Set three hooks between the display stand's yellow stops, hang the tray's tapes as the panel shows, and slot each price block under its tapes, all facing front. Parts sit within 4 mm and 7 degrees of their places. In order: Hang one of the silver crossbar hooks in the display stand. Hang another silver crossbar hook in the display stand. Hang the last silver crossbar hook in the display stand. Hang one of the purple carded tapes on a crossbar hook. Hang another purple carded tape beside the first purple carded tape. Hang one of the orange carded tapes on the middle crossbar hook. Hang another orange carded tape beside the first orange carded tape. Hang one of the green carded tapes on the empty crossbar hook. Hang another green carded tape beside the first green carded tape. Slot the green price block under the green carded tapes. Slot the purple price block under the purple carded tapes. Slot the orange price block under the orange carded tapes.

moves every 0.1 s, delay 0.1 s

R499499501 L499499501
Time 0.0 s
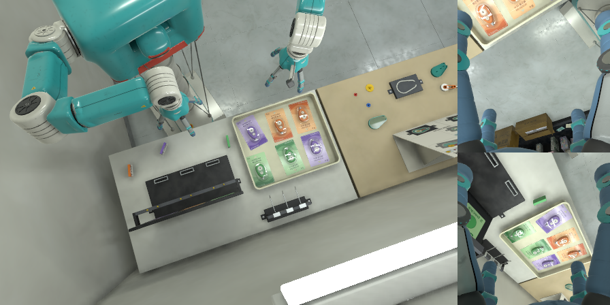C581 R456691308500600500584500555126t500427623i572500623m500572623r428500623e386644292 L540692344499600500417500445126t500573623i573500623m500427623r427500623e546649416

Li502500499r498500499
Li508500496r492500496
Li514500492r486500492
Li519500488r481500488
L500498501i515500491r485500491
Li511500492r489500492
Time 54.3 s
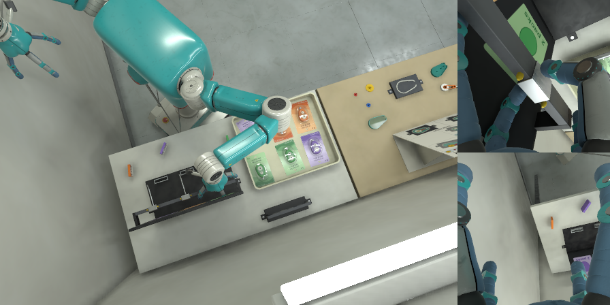C581 R354675347500600500573500432126t500427623i572500623m500572623r428500623e331657405 L485737255510597477450525583022t500518622i576500622m500482622r425500622e534702313

L499486505t500502501i514500492r488500493
L498479507t500502501i510500493r488500492
L498474508501502499500i507500494r490500493
L500472507504507497500i504500496
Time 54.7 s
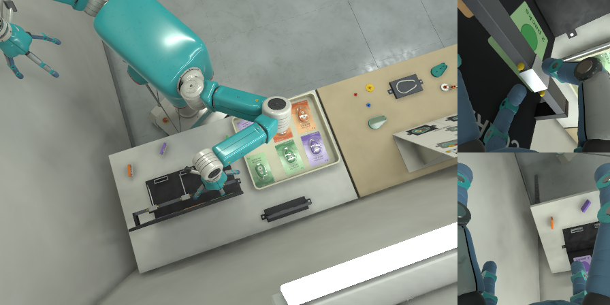C581 R354675347500600500573500432126t500427623i572500623m500572623r428500623e331657405 L484732257511597476450526583026t500520623i591500613m500480623r412500615e533702312

L503472504506511495500t500501500r497500497e492492489
L505472501507512494500i503500497e491488491
L506472499507511494500r498500498e489482495
L508472495506511495500r498500498e489477502
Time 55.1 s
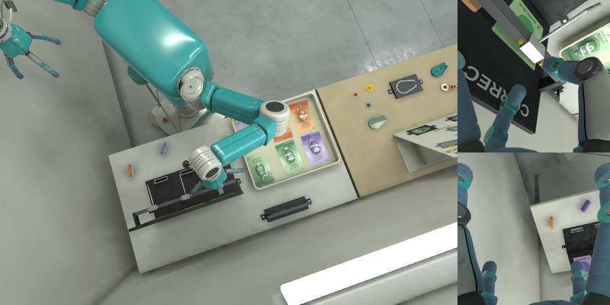C581 R354675347500600500573500432126t500427623i572500623m500572623r428500623e331657405 L485720258514597482464522591028t500521623i591500613m500480623r406500611e530699308

L510473492505511497500r498500498e489475507
L513477487501509501500e492479510
L514482482497507504500e496486510
L513490479495504506500r498500498e499495507
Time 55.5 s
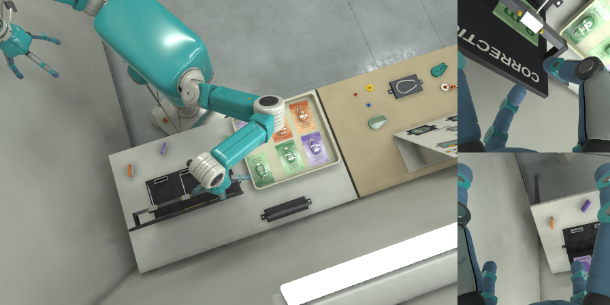C581 R354675347500600500573500432126t500427623i572500623m500572623r428500623e331657405 L490709255514598487479516596028t500521623i591500613m500480623r408500612e526689310

L511498480495502507500r496500496
L506501488497501505500
L502500496
hold
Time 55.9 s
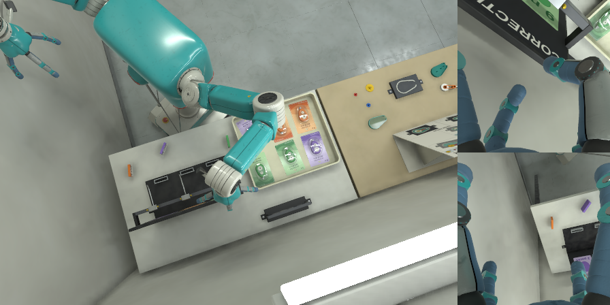C581 R354675347500600500573500432126t500427623i572500623m500572623r428500623e331658405 L494707247505598481481520596028t500521623i591500613m500480623r408500612e526688311

hold
Li505500495m500499500r497500497
Lt500507503i502500498m500492503r499500500
Lt500524505i495500503m500475505r507500505
Lt500537503i486500508m500459503r515500509
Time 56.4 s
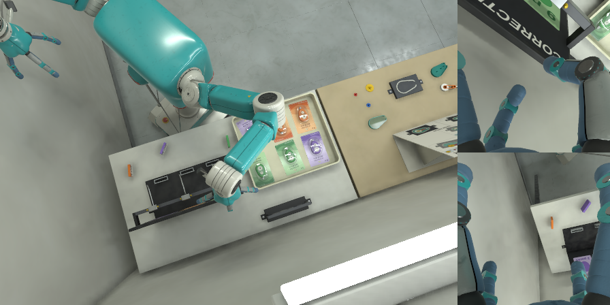C581 R354675347500600500573500432126t500427623i572500623m500572623r428500623e332657405 L494707247505598481481520596031t500522624i591500613m500478623r408500612e526688311

Lt500541498i484500509m500456498r518500510
Li489500505
Lt500517495i495500501
Li500500498
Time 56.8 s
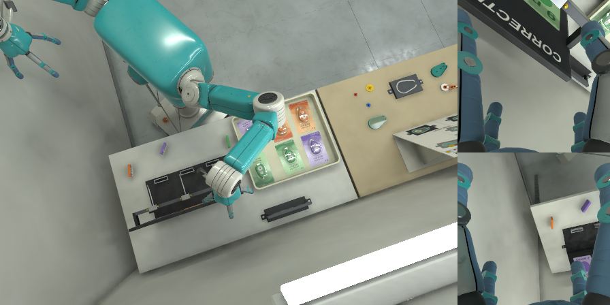C581 R354675347500600500573500432126t500427623i572500623m500572623r428500623e332658405 L494707247505598481481520596118t500566626i572500625m500434626r424500622e526688311

Lt500503499i503500498
B499500501
Lm500499499 B494500509
Li501500499 B485500524
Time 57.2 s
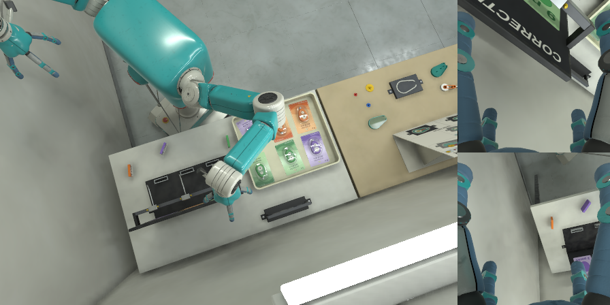C581 R354675347500600500573500432126t500427623i572500623m500572623r428500623e332658405 L494707247505598481481520596126t500573623i572500624m500428624r427500623e526688312

L504498504 B474500538
B466501547
R502498502 L503498503 B461502558
L501499499500499500500 B459503568
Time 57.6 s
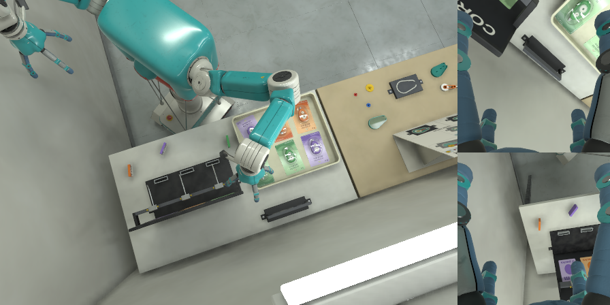C581 R365675350500600500580500440126t500427623i572500623m500572623r428500623e337657405 L515707265506598481471520594126t500573623i572500623m500428623r427500623e540688332

R501500499500499500500 B460503573
B464505570
R499499499500500500500 L499499500 B471505565
B480506556
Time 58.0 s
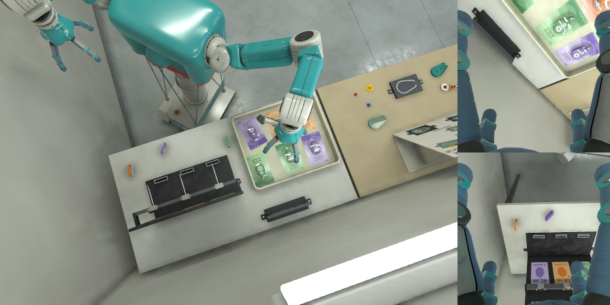C581 R383675356500600499588500453126t500427623i572500623m500572623r428500623e347658406 L544707294509598482457520588126t500573623i573500623m500427623r427500623e558688365

L499500498 B491506540
R498500499
hold
R498499501 L498499499500501499500
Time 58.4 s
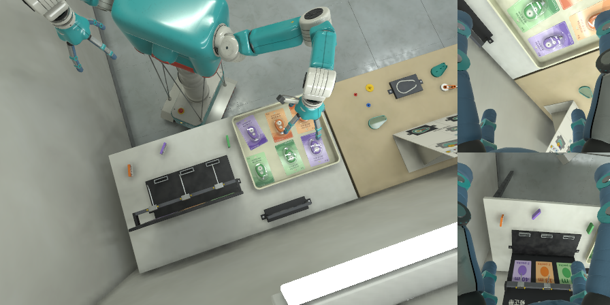C581 R392675355499600500593500462126t500427623i572500623m500572623r428500623e351658402 L558707309511598483449520583126t500573623i573500623m500427623r427500623e565688381

hold
L500498502500500500500
hold
L500499499
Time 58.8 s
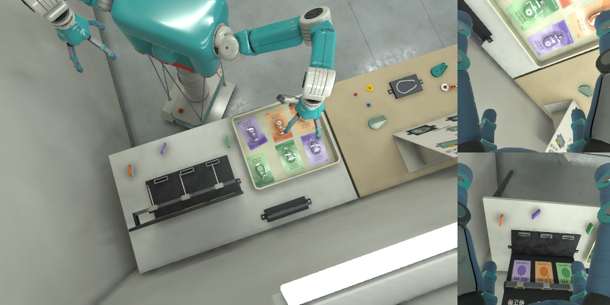C581 R392675355500600499593500462126t500427623i572500623m500572623r428500623e350658402 L558707310512598483449520584126t500573623i573500623m500427623r427500623e565688381

hold
hold
L505508499501504500500t500497500i497500500m500504500r504500500 B500500500
L511519497502509499500t500488500i488500500m500512500r512500500
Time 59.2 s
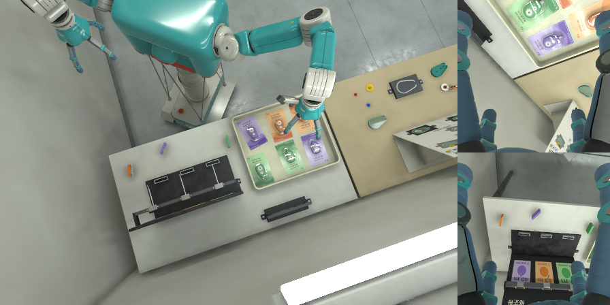C581 R392675355500600500593500462126t500427623i572500623m500572623r428500623e350658402 L558707309512598483449520584126t500573623i573500623m500427623r427500623e565688381

L518528496503513499500i488500500m500512500r512500500
L522535496504516499500t500490500i489500500m500511500r511500500
L526543495504519499500t500494500i490500500m500511500r511500500
L529548494504522500500t500495500i496500500m500505500r504500500
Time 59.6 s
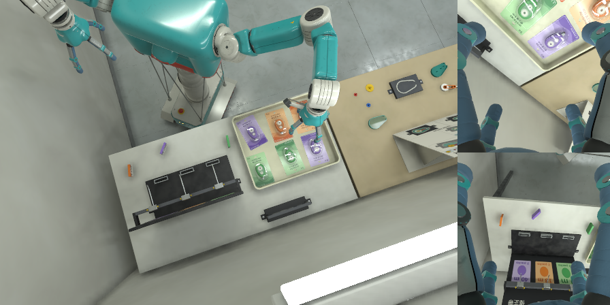C581 R391675355500600500593500462126t500427623i572500623m500572623r428500623e350658401 L565719307509599486466516592107t500561624i560500624m500440623r440500623e566690383

L530550495505523500500t500495500i496500500m500504500r504500500
L530551495505523499500t500495500i496500500m500503500r504500500
L530551494504522499500t500500499
L530551494504522500500t500499500
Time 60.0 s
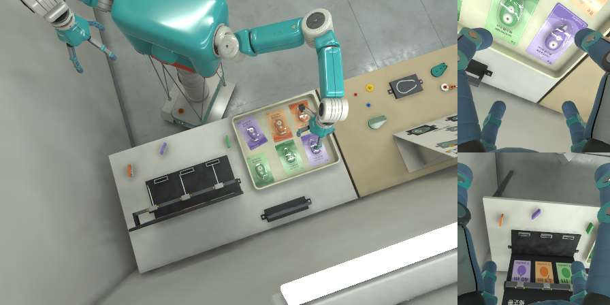C581 R392675355500600500593500462126t500427623i572500623m500572623r428500623e350658402 L577742305505599491499509600094t500554624i554500624m500446623r446500624e568693383

L529551494505521500500t500502500i499500500r501500500
L528549494504520500500t500492500i488500499m500513499r512500499
L526545494503518500500t500498500i499500500m500501500r500500499
L522539495503515500500t500492500i490500500m500510500r510500500
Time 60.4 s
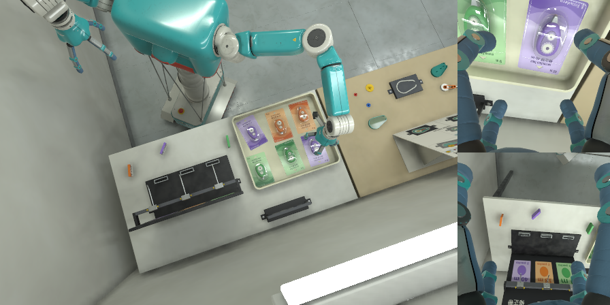C581 R392675355500600500593500462126t500427623i572500623m500572623r428500623e350658402 L590765303501600496530503595089t500553624i550500623m500450623r450500623e570698373

L517530496503511500500t500502500i505500500m500494500r494500500
L512521497502508500500
L506511499
Lr497500500
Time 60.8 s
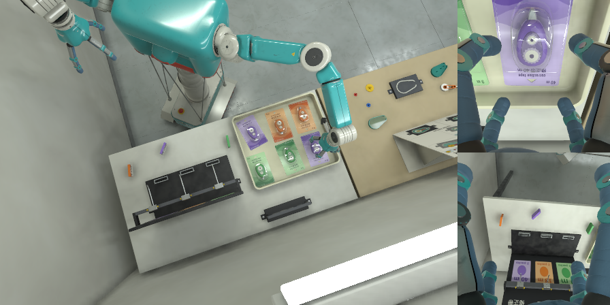C581 R392675355500600500593500462126t500427623i572500623m500572623r428500623e350658402 L598779301500600500547500588085t500550624i548500624m500452623r451500623e569704364

hold
L500498500
hold
L499501501
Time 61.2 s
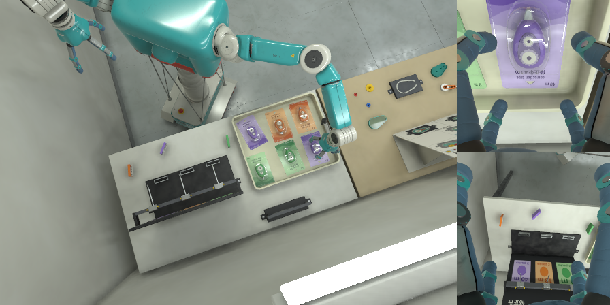C581 R391675355500600500593500462126t500427623i572500623m500572623r428500623e350658402 L598780301500600500547500588089t500552624i551500623m500449623r448500623e569704363

L495509504
L493518507
L495525506
L498527503
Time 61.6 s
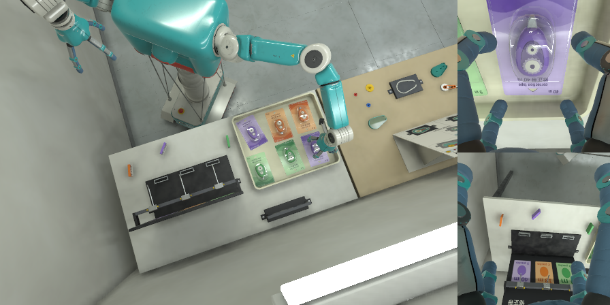C581 R391675355500600500593500462126t500427623i572500623m500572623r428500623e350658402 L597785302500600500547500588089t500552624i551500623m500449623r448500623e569704364

L499522501
L500514500
L500506501
hold
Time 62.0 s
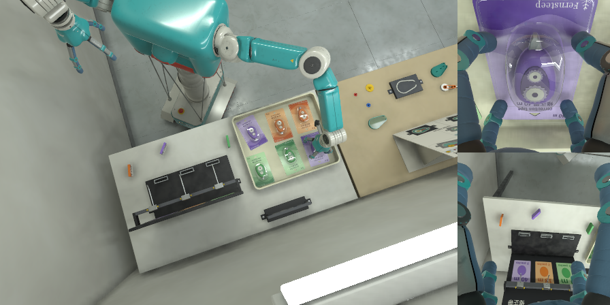C581 R392675355500600500593500462126t500427623i572500623m500572623r428500623e350658402 L596795303500600501547500588089t500552624i551500623m500449623r448500623e569706360

hold
hold
Lt500491500i492500500m500509500r508500500
Lt500487500i488500500m500512500r512500500
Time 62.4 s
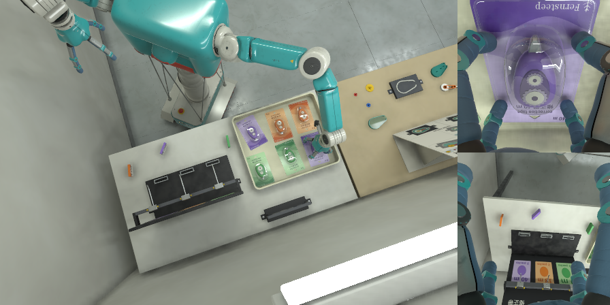C581 R392675355500600500593500462126t500427623i572500623m500572623r428500623e350658402 L596795303500600500547500588089t500552624i551500623m500449623r448500623e569706360

Li488500500m500512500r512500500
Lt500496499i495500500m500505500r505500500
Lt500496500i495500500m500505500r505500500
Lt500496499i494500499m500505499r505500499
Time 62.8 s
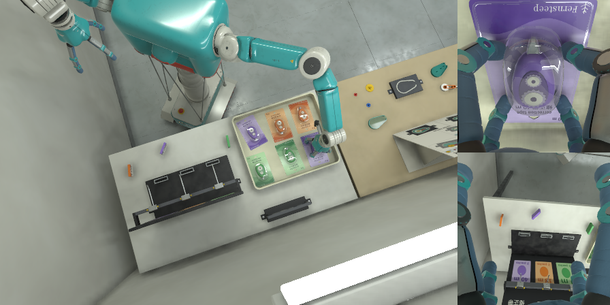C581 R392675355500600500593500462126t500427623i572500623m500572623r428500623e350658402 L596795303500600500547500588067t500540623i540500623m500460623r460500623e569706360

Lt500490498i486500497m500513497r513500497
Lt500485496i479500494m500520494r520500494
L500498500m500520495r520500495
L500497500
L500492500
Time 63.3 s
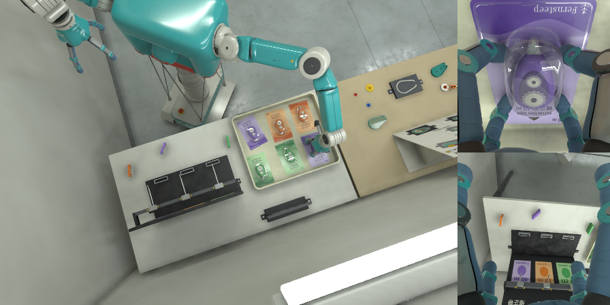C581 R392675355500600500593500462126t500427623i572500623m500572623r428500623e350658402 L596795303500600500547500588061t500537623i537500623m500463622r463500622e569706360

L501486501i482500495m500517496r517500496
L500480501t500488497i483500496m500516496r516500496
L500473501
L496472501502500501500t500489498i484500497m500515497r515500497
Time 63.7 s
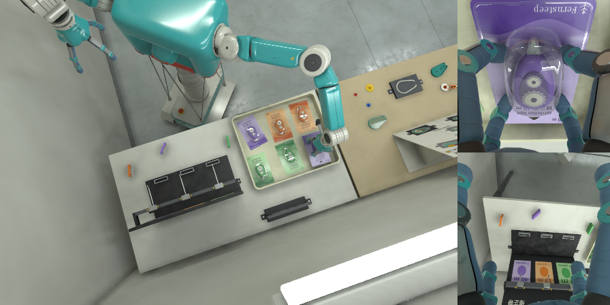C581 R392675355500600500593500462126t500427623i572500623m500572623r428500623e350658402 L596790303500600500547500588061t500537623i537500623m500463622r463500623e569705363

L488478501504499502500
L477484501505499502500
L466487502506498502500i485500496r514500497
L455489502507498502500t500490497i486500496m500513497r513500497
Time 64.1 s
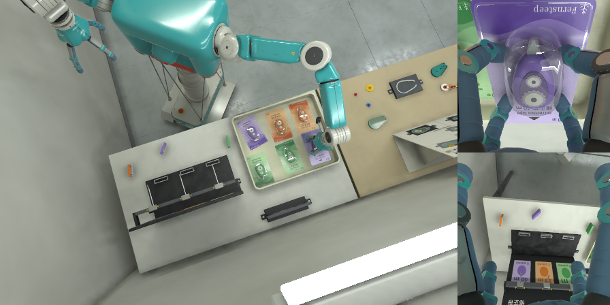C581 R392675355500600500593500462126t500427623i572500623m500572623r428500623e350658402 L591780303498600505547496588061t500537623i537500623m500463623r462500623e569702365

L446490502507498502500t500491498i487500497m500512498r512500498
L441492502506498502500t500492498i488500497m500511498r511500498
L440493502505498502500m500512498r512500498
L440494502504498501500t500491498i487500497
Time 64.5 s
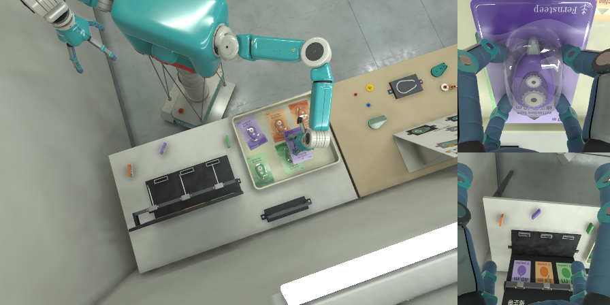C581 R392675355500600500593500462126t500427623i572500623m500572623r428500623e350658402 L568776304496599515544488589061t500537623i537500623m500462623r462500623e569701366

L440494502503498501500i486500497m500513497r513500497
L439494501
L439495500
L439495500500499500500
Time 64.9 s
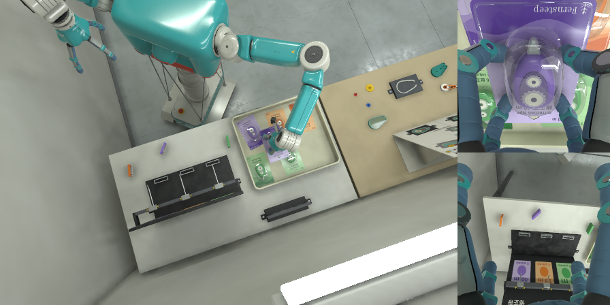C581 R392675355500600500593500462126t500427623i572500623m500572623r428500623e350658402 L541774305495598519542485589061t500537623i538500623m500463623r462500623e568702361

L439495500498499499500
L439495499496499499500
L440495498495499499500e483507467
L440494497494499498500
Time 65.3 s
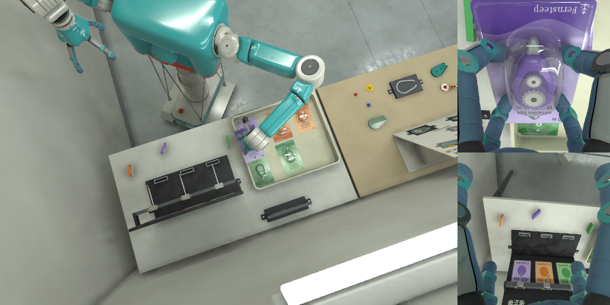C581 R392675355500600500593500462126t500427623i572500623m500572623r428500623e350658402 L514772304497599516541487590061t500537623i538500623m500463623r462500623e564707349

L439493497492500498500
L440495497490500497500
L440494495488500496500
L440494493486501496500e453501462
